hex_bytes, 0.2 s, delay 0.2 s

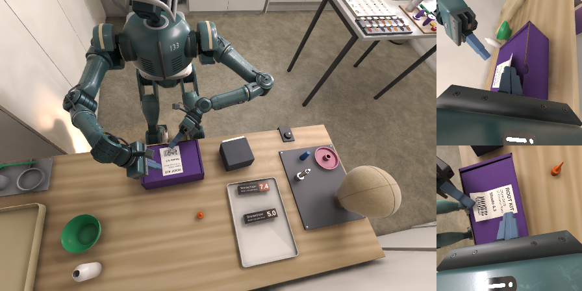R -157 715 259, 49 87 9, 20 -1 -98, 0. L -118 751 366, -57 29 -77, -9 91 41, 0. Base. Camera 853, 8 89 44, 100 -9 0

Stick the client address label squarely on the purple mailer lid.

8187F18DA800800800FF1800800800800800800FFB800800800
